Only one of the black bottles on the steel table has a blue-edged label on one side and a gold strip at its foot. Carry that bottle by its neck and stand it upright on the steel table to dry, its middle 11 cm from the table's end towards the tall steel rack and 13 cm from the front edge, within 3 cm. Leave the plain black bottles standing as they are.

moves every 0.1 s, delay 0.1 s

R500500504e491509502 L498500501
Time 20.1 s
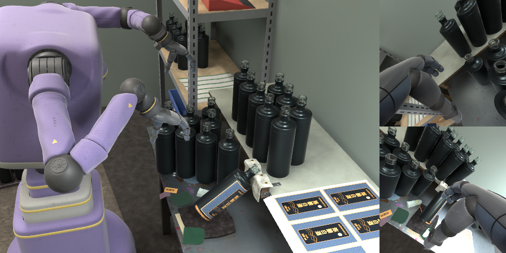C532 R488675520501600499597499523082t517489604i526592607m507592607e425656459 L493670629500600501403500477083t517511604i526408607m507408607e436641695

Rt500498499i500502499m500502499
Rt500492497i500508496m500508496
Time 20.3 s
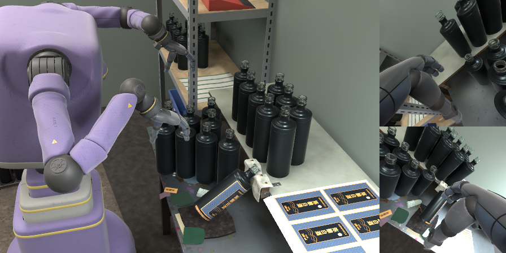C532 R488675521501600499597500523082t517489604i526592607m507592607e425657459 L493669629500600501403500477083t517511604i526408607m507408607e436641695

Rt498486492i500515491m500515491
Rt500483488i500518487m500517488 L499501501
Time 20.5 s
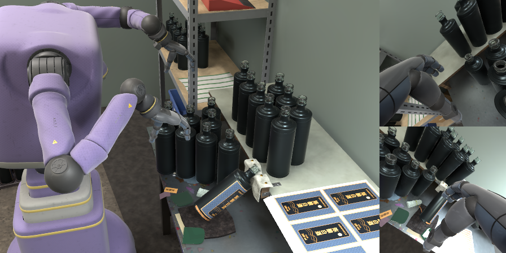C532 R488675521501600499597500523082t516483602i526599603m507599603e425657459 L493669629500600501403500477083t517511604i526408607m507408607e436641695

Rt499487489i500514489m500512491
Rt499492492m500508493
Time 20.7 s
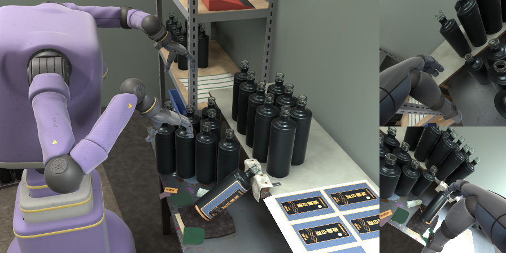C532 R488675520501600499597500523082t516472594i526609595m507609595e425657459 L493669629500600501403500477083t517511604i526408607m507408607e436641695

Rt499497496
Rt501498498
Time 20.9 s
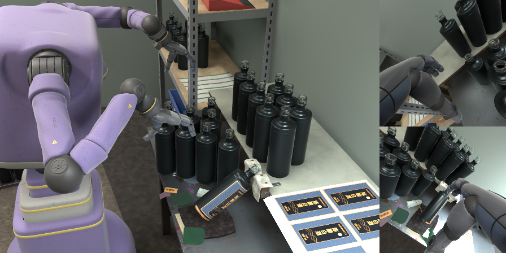C532 R488675520501600499597500523082t515470591i526612592m507612592e425657459 L493669629500600501403500477083t517511604i526408607m507408607e436641695

Rt502500500i500499501m500499501
R503500504t502506506i500488509m500488509 L497501505
R509501504t501511509 L495501510
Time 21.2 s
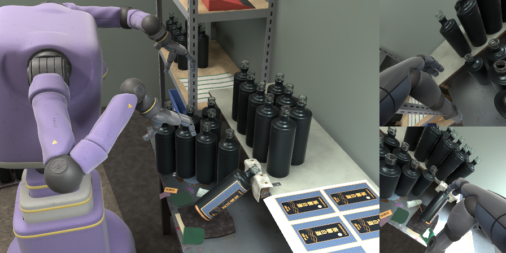C532 R488675520501600499597500523082t516469590i526612592m507612592e425657459 L493669629500600501403500477083t517511604i526408607m507408607e436641695

R518504505 L492501518
R528507505t500507505 L489501526
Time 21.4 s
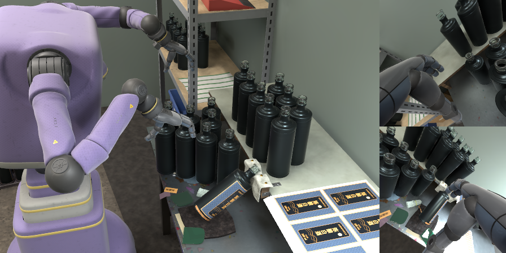C532 R491675520500600499597500523082t517476596i526603600m507603600e428657460 L492669631500600501403500477083t517511604i526408607m507408607e434642699

R537509504i500495501m500498500 L486501535
R543510503t500495496i500499501m500499501 L483501541
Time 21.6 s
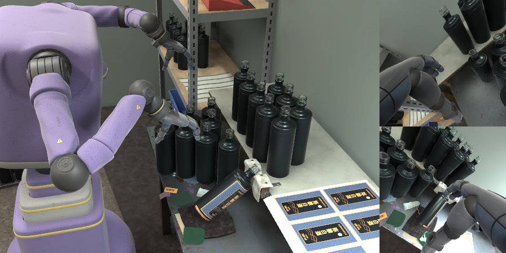C532 R498677520500600499597500523082t517480599i526601601m507601601e432658463 L489670637500600501403500477083t517511604i526408607m507408607e428642704

R547511503t500498499 L481501545
R548512503500500500500t499500500 L480501547e475494522
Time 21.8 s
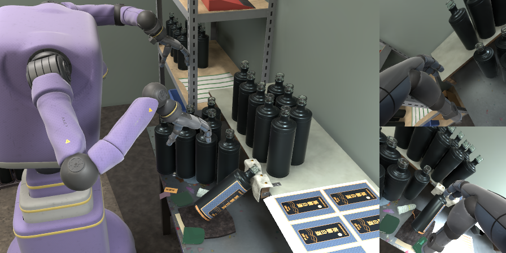C532 R508679520500600499597500523082t517478598i526599602m507599602e438661467 L486670647500600501403500477083t517511604i526408607m507408607e421642712

R547513503 L481501546e474493520
R547514502500500500500t500506503i500496502m500498501 L481501546e472493518
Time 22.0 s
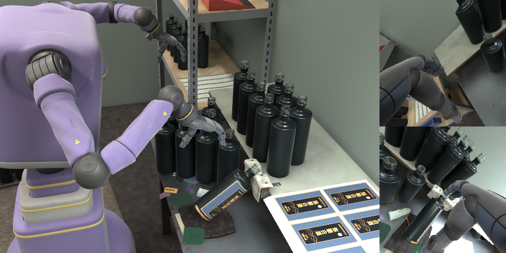C532 R519682521500600499597500523082t517479599i526600602m507600602e444664473 L482669657500600501403500477083t517511604i526408607m507408607e411640718

R545517502t500501500i500500499m500500499 L481501546e471492516
R542522503i500501500m500501500 L481501546
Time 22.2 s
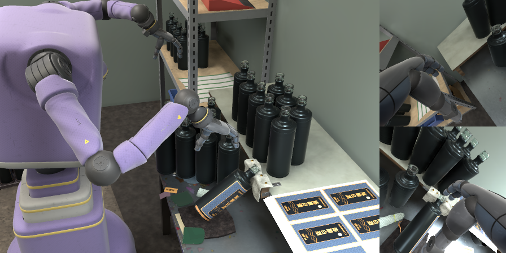C532 R527684521500600499597501523082t516480600i526600602m507600602e447665476 L479670664500600501403500477083t517511604i526408607m507408607e407639721

R534526503 L483501542
R524529503500500499500t500499500i500501500m500501500 L485501536500500500500
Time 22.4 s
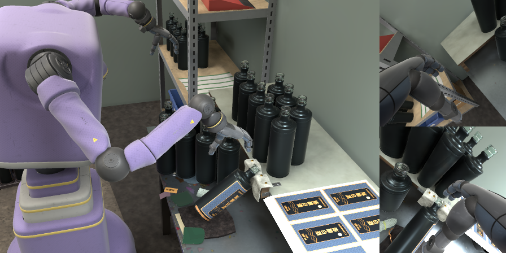C532 R539690521499600500597501523082t517481600i526600602m507600602e454667484 L474669676500600501403500477083t517511604i526408607m507408607e392636727

R515526503 L488501528
R508519503 L491502519
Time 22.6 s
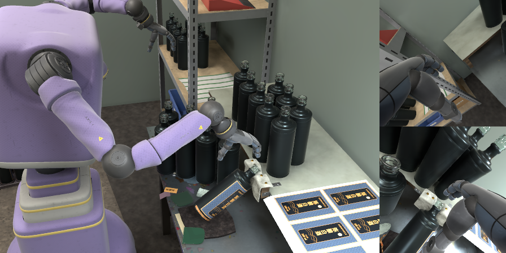C532 R543694521500600500597500523082t517481600i526600602m507600602e454668486 L472669682500600501403500477083t517511604i526408607m507408607e388635728

R503510502 L494502511
hold
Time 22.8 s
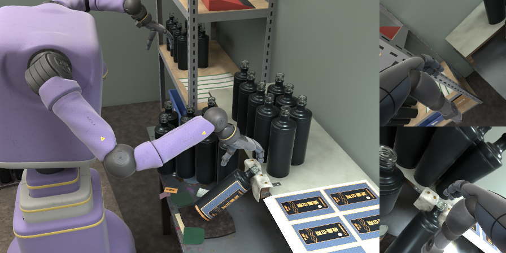C532 R545699522500600500597500523082t517481600i526600602m507600602e455670488 L470669686500600501403500477083t517511604i526408607m507408607e383634729

R498500501500500500500 L499501502
hold
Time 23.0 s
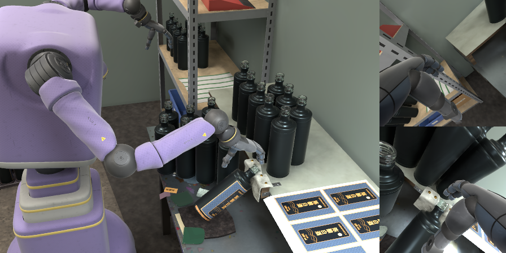C532 R545700522500600500597500523082t517481600i526600602m507600602e455670488 L470669687500600501403500477083t517511604i526408607m507408607e383634729

R499500501
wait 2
L498502503
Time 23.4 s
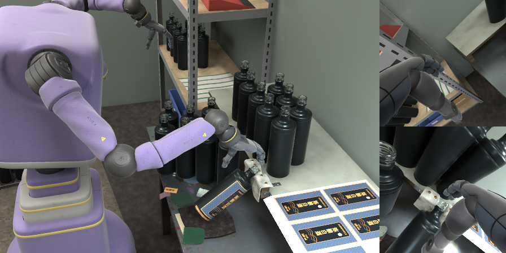C532 R546700522500600500597500523082t517481600i526600602m507600602e455670488 L470669687500600501403500477083t517511604i526408607m507408607e383634729

hold
hold
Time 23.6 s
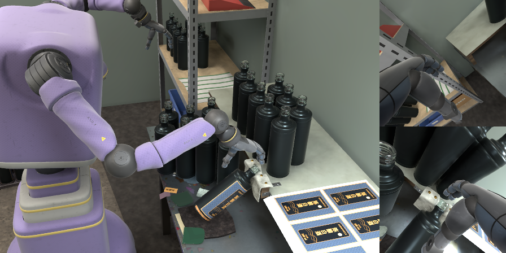C532 R546700522500600500597500523082t517481600i526600602m507600602e455670488 L470669687500600501403500477083t517511604i526408607m507408607e383634729

L499502501
R501505501
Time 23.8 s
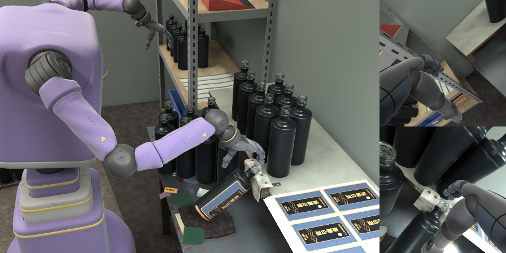C532 R546700522500600500597500523082t517481600i526600602m507600602e455670488 L470670687500600501403500477083t517511604i526408607m507408607e383634729

R504511501
R504517501
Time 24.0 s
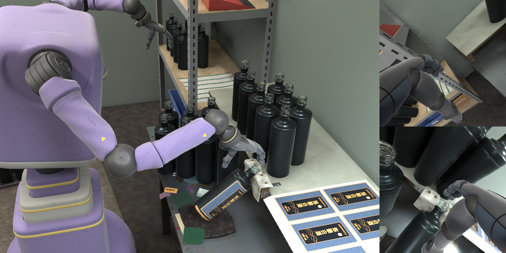C532 R546701522500600500597500523082t517481600i526600602m507600602e456670490 L470670687500600501403500477083t517511604i526408607m507408607e383634729

R503520501
R499518501
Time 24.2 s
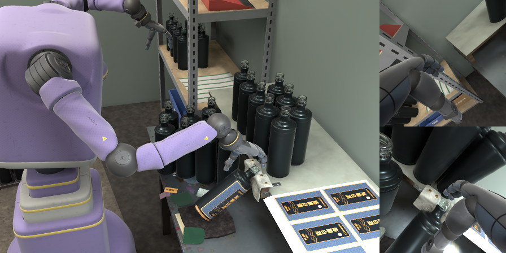C532 R548705522500600500597500523082t517481600i526600602m507600602e456671491 L470670687500600501403500477083t517511604i526408607m507408607e383634729

R496513501
R492507500
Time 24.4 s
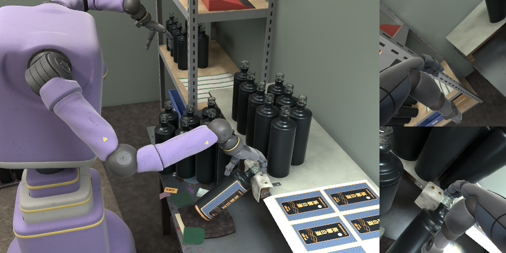C532 R548709521500600500597500523082t517481600i526600602m507600602e455672491 L470670687500600501403500477083t517511604i526408607m507408607e383634729

R490500499500500501500
R488495499499500505500i500498501
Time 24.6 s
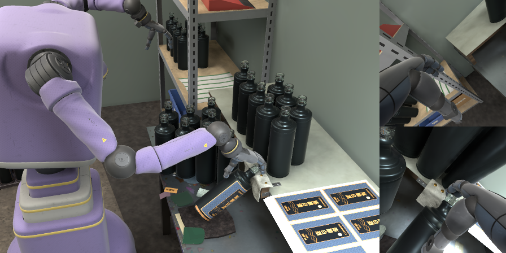C532 R547710521500600500597500523082t517481600i526602601m507602601e454673491 L470670687500600501403500477083t517511604i526408607m507408607e383634729

R487491499498499507500m500497501
R489491500498499507500i500496502m500496502
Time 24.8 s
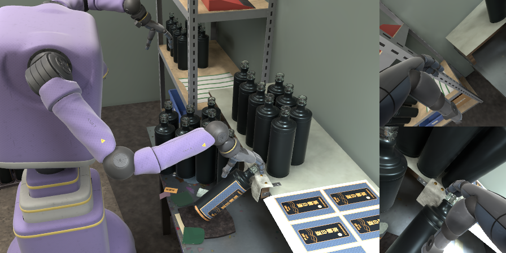C532 R544708521496600499597504523082t517480600i526602601m507602601e454671489 L470670687500600501403500477083t517511604i526408607m507408607e383634729

R492492500498499506500i500496501m500496501
Ri500497501m500496501
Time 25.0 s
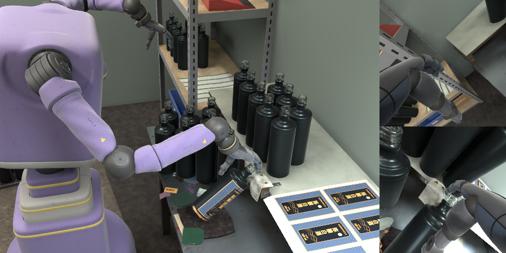C532 R543706520492600498597509523082t517480600i526602602m507602602e455670489 L470670687500600501403500477083t517511604i526408607m507408607e383634729

Ri500498500m500496501
hold
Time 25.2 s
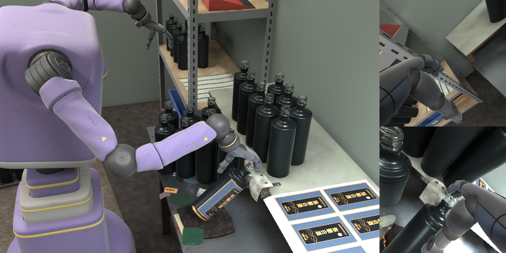C532 R542706520490599497597510524082t517480600i526601601m507601601e455670489 L470670687500600501403500477083t517511604i526408607m507408607e383634729

Ri500498501
R497499501m500495502
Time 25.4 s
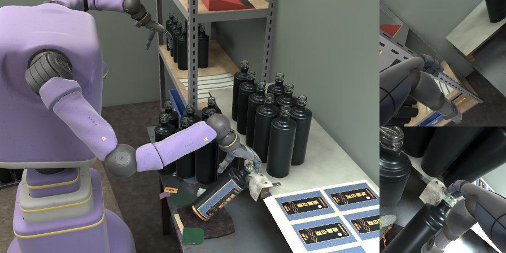C532 R542706520490599497597510524082t517480600i526601601m507601601e455670489 L470670687500600501403500477083t517511604i526408607m507408607e383634729

Rt500504502i500494504m500498501
R496498500499500502500i500494503m500499500
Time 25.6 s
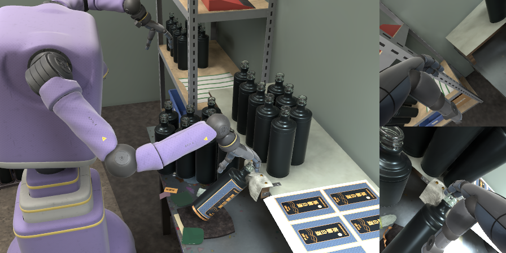C532 R542705520490599497597511524082t517481600i526601602m507601602e455670489 L470670687500600501403500477083t517511604i526408607m507408607e383634729

R495496500499500504500
R493492500498500508500t500503501i500493503
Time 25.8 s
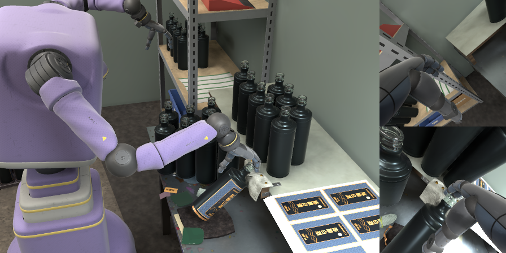C532 R542704520487599497596513523082t517484602i526601602m507601602e456669489 L470670687500600501403500477083t517511604i526408607m507408607e383634729

R492489500497500511500
R491489499497500511500t500504502i500498501m500499500
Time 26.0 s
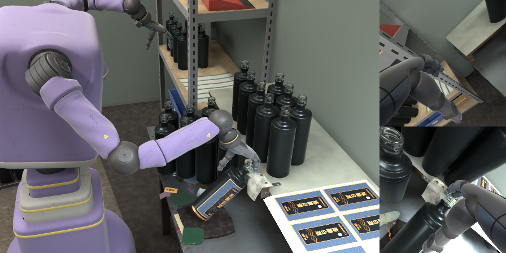C532 R540702520480598495595521523082t517485602i526602601m507602601e459667490 L470670687500600501403500477083t517511604i526408607m507408607e383634729

R488490499497500510500t500501501
R487492499498500509500i500496501
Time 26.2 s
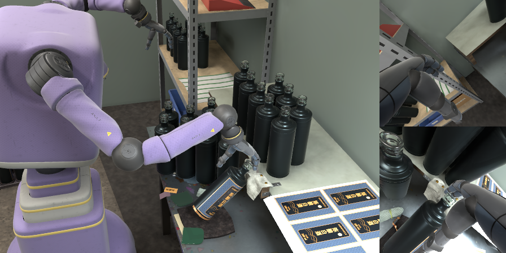C532 R539700519473596493593528522082t517487603i526606600m507606600e461665491 L470670687500600501403500477083t517511604i526408607m507408607e383634729

R487494499498500507500t500505502i500495502
R486497499498499506500i500494502m500494502
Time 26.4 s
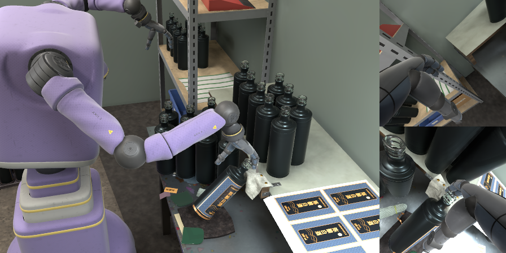C532 R538698519469595492592532522082t517486603i526609598m507609598e461664492 L470670687500600501403500477083t517511604i526408607m507408607e383634729

R486498498t500505502i500493503m500493503
R486499498500500503500t500503501i500492503m500492503
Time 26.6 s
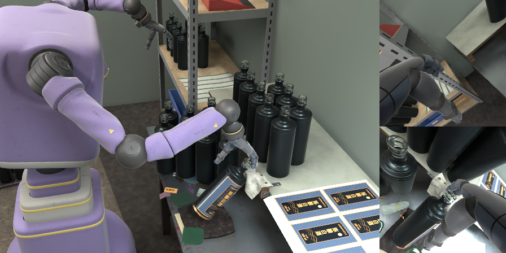C532 R536697519466594491591535522082t516491605i526613595m507613595e462664491 L470670687500600501403500477083t517511604i526408607m507408607e382634729

R486501499t500502501i500492503m500492503
R486501498t500505501i500491504m500491504
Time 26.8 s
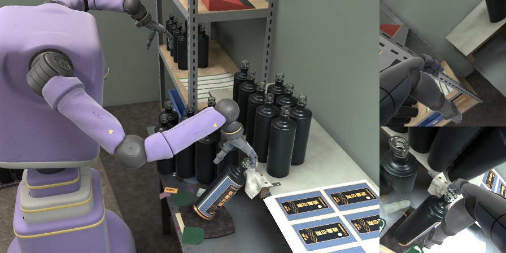C532 R535697519466594492591535522082t516492605i526617592m507617592e461664491 L470670687500600501403500477083t517511604i526408607m507408607e382634729

R486501498499499502500t500505501i500492504m500492504
R488502498t500505500i500492503m500492503
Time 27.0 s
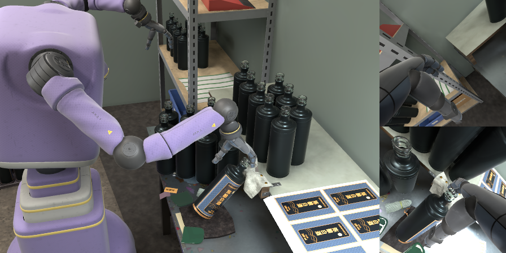C532 R534697518465593492591536522082t516495606i526618591m507618591e460664490 L470670687500600501403500477083t517511604i526408607m507408607e382634729

R491504499i500493503m500493503
R493504499500500500500i500493504m500493504
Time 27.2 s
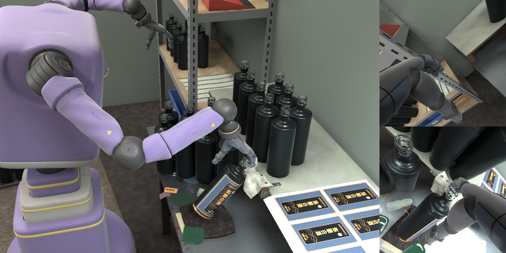C532 R534697518465593491591536522082t516497606i526620588m507620588e460664490 L470670687500600501403500477083t517511604i526408607m507408607e382634729

R495503500t500489496i500493504m500493504
R496503500t500481493
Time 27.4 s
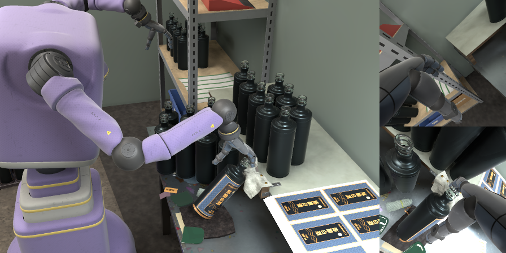C532 R534698518466594492591535522082t516496605i526621587m507621587e460664490 L470670687500600501403500477083t517511604i526408607m507408607e382634729

R497503501500500500500t500481492i500492505
R498502501500500499500t500491496i500488507m500490506
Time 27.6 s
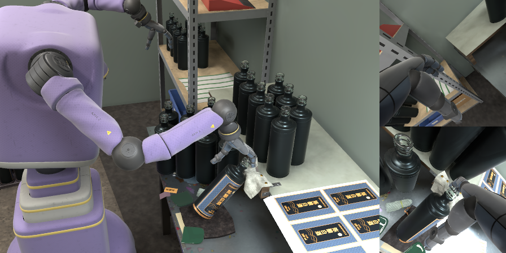C532 R534698519466594492591535522082t516483600i526620587m507620587e460665490 L470670687500600501403500477083t517511604i526408607m507408607e383634729

R499502501t501509503i500481510m500487508
Rt501524508i500474512m500484509
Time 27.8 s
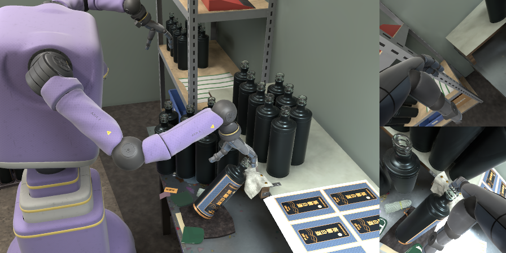C532 R535698519467594492591534522082t516481599i526617589m507617589e460665491 L470670687500600501403500477083t517511604i526408607m507408607e383634729

Rt502525508i500474511m500485508
Rt501520505i500477509m500487506
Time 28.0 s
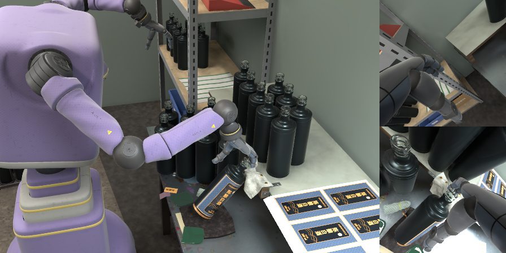C532 R536698519467594492592534522082t517497605i526611593m507611593e461664491 L470670687500600501403500477083t517511604i526408607m507408607e383634729

Rt501513502i500479507
Rt500508501
